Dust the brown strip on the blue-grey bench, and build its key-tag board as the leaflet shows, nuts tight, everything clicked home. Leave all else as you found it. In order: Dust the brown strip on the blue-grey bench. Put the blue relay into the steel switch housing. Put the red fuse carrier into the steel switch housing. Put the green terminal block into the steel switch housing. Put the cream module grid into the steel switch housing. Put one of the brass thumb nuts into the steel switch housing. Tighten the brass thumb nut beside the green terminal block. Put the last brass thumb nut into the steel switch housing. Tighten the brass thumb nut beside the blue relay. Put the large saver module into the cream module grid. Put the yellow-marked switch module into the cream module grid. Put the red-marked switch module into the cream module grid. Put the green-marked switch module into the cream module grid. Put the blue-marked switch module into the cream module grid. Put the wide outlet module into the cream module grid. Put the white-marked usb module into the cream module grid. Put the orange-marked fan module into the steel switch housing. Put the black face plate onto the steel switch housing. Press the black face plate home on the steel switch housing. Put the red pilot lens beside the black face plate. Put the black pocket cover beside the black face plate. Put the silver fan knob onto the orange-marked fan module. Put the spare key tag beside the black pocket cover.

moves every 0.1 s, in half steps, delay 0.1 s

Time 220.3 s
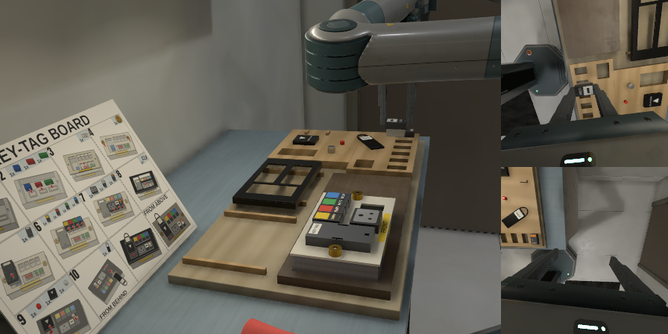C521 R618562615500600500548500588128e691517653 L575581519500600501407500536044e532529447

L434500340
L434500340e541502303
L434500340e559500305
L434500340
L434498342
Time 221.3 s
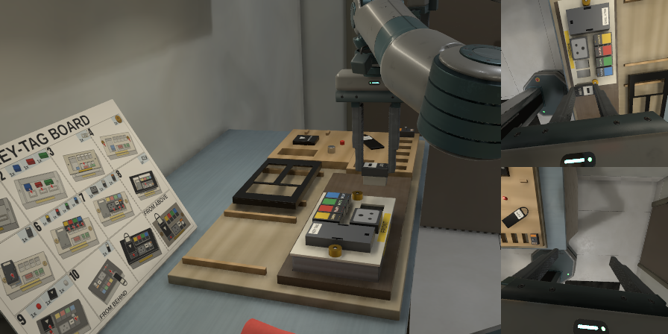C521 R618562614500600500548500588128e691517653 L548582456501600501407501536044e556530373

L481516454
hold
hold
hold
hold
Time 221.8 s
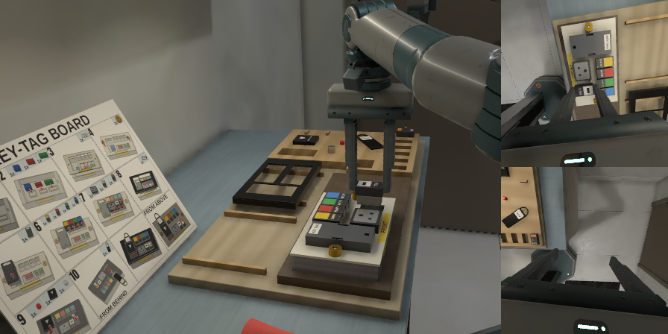C521 R618562615500600500548500588128e691517653 L544585446500600500407500536044e564530364

hold
hold
L504498502
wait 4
L502512500
L502526500
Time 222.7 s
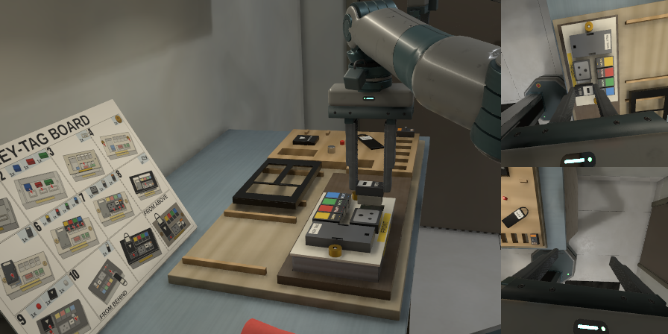C521 R618562615500600500548500588128e691517653 L544585446500600500407500536044e564530365

L502536500502502502500
L502536500
L502526500
L502512500500500500500
hold
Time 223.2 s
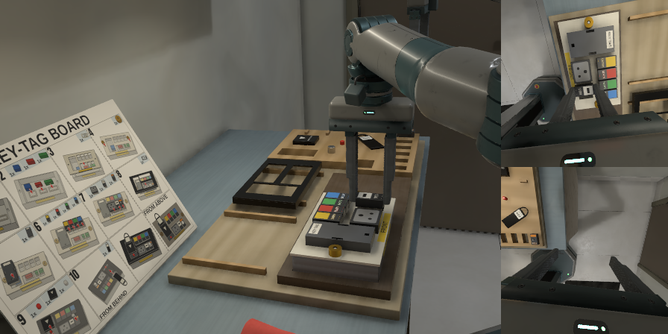C521 R618562614500600500548500588128e691517653 L544591446500600501407500537044e565532364

hold
hold
L502510500
L502520500
L502532500
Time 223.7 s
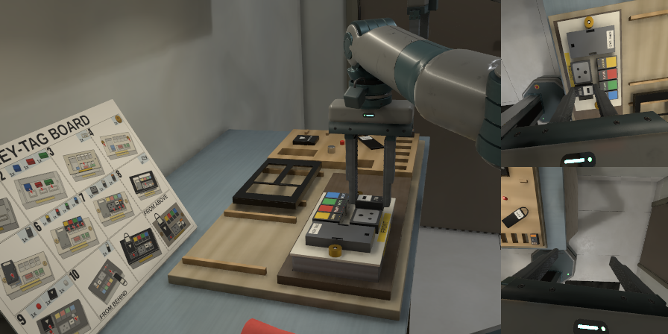C521 R618562614500600500548500588128e691517653 L544592446500600500407500537044e565532364

L502536502
L502530502
L502522502
L502510500
L502500500
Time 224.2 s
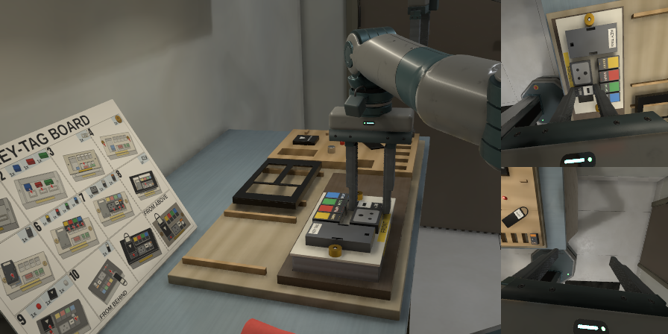C521 R619562615500600500548500588128e691517653 L544595446500600500407500536044e565533364

L504498500
hold
hold
hold
hold
L502498502500500500510
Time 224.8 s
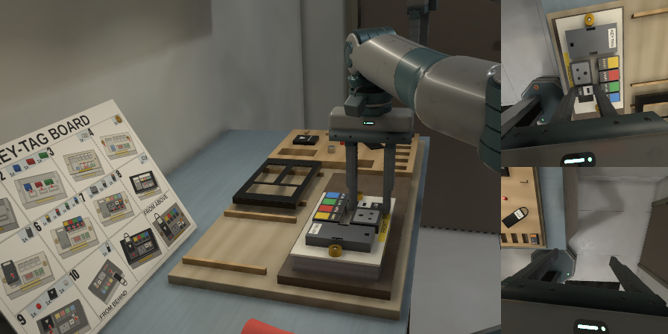C521 R618562614500600500548500588128e691517653 L544595446500600500407500536044e565533364

L502498502500500500506
hold
hold
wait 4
L502476498
L504458504
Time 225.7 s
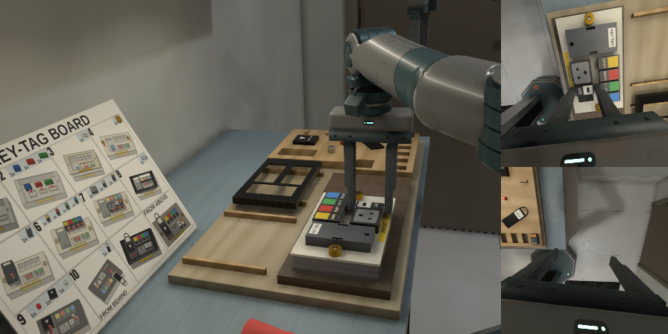C521 R618562615500600500548500588128e691517653 L544595446500600500407500536050e565533364

L517450534e469484529
L531460569e443490558
L547476610e415500595
L557486633500500500507
L565492646
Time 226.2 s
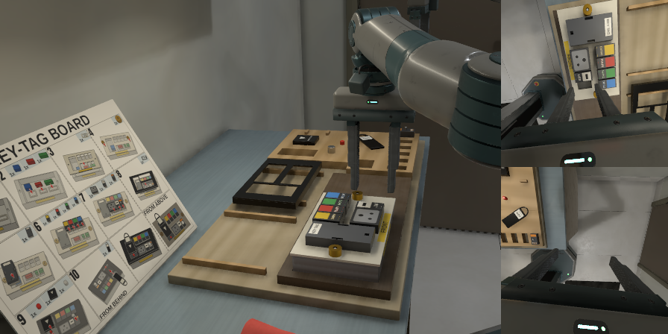C521 R618562614500600500548500588128e691517653 L548588455500600500407500536050e558531371

L567496650
L567496652
L569498652
L567498652e441502693
L569498652e455500693
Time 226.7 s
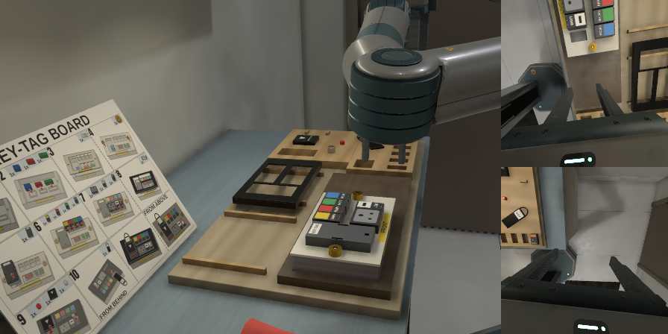C521 R618562615500600500548500588128e691517653 L560587485500600500407500536057e539534405

L567498652e468500688
L569500652e482502687
L567498652
L567498650
L567498650
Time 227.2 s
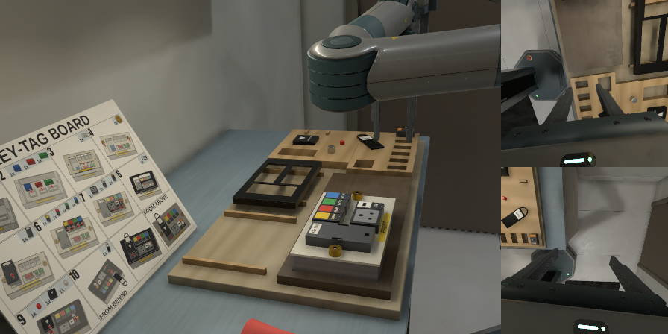C521 R618562615500600500548500588128e691517653 L574587516500600500407500536057e532533444

L567500650
L567500650
L565502648
L562506641
L555514627
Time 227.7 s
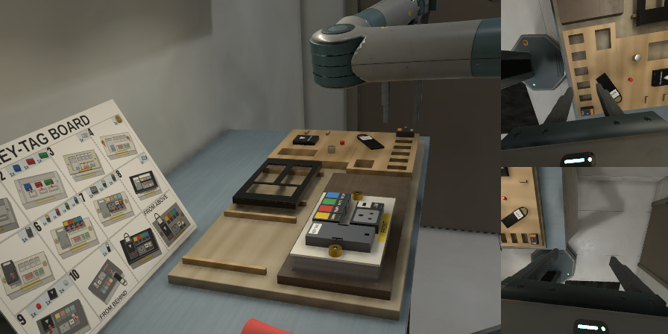C521 R618562615500600500548500588128e691517653 L587587547500600499407500536057e539533479

L544522600
L531528569
L516522539
hold
hold
